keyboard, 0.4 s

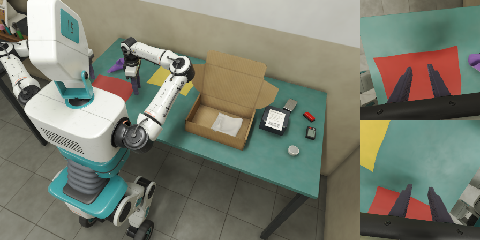R -217 905 946, 0 100 0, -10 0 -100, 40. L -497 947 1062, 0 100 0, 34 -1 94, 39. Base. Camera 1018, 0 77 63, 100 -1 0

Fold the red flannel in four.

R> a57 f23 w23 e8 L> a11 f4 s5
